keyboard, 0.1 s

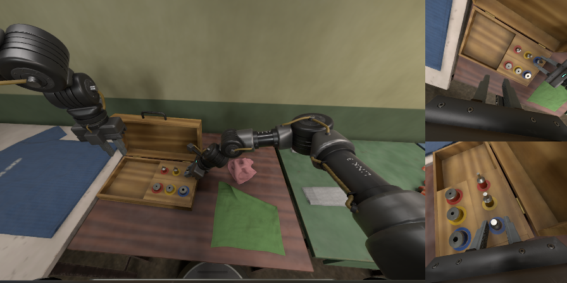R -113 568 371, -61 77 17, 26 0 96, 33. L -314 354 308, 0 100 0, 99 0 12, 29. Base. Head 0 45. Camera 630, 0 71 71, 100 0 0

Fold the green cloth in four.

R> r8 L> d9 f4 w2 q4
